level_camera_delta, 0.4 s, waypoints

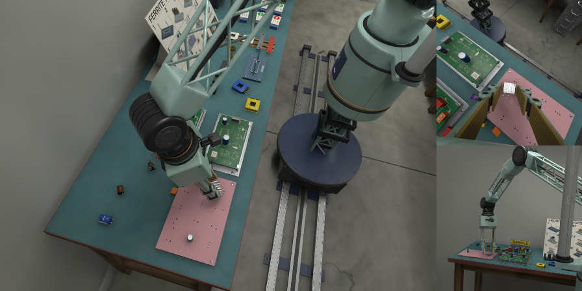R 35 730 344, 34 94 8, 24 0 -97, 46. Base. Camera 772, 6 84 55, 100 -7 0

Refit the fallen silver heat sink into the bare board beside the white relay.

R502478502489505512514 B500501500
